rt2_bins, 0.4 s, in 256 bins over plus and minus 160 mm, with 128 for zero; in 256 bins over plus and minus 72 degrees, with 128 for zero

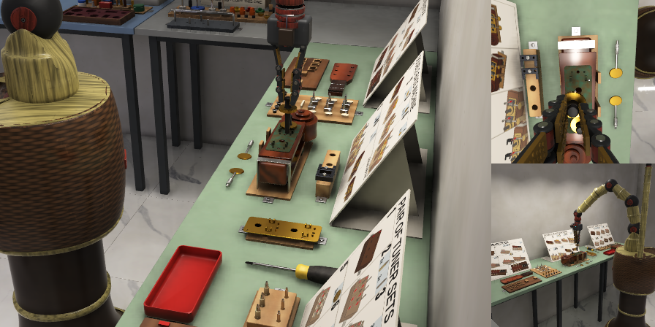R 582 -107 208, 0 0 -100, -91 41 0, 15. Camera 243 -1487 779, 15 87 -47, 98 -17 0

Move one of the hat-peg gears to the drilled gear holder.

0 186 104 115 128 128 128 255
